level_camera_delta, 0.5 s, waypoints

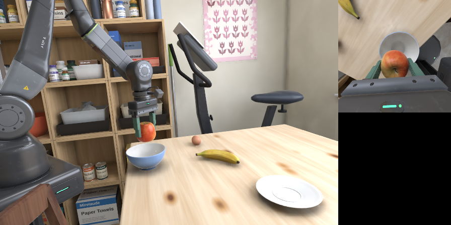R -105 202 744, 0 100 0, -60 0 -80, 71. Camera 338, -1 18 98, 100 8 0

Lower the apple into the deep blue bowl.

R496518480499500500496
